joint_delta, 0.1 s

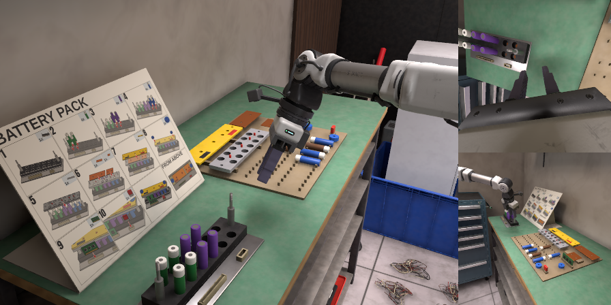R joints -74 105 93 119 105 80 -64, 723 170 116, 32 30 -90, 31 -93 -20, 31. Torso joints 620. Base. Camera 503 918 557, 33 -83 -45, -93 -37 0

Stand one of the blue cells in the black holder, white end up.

R613499506431364580542502 B500500500
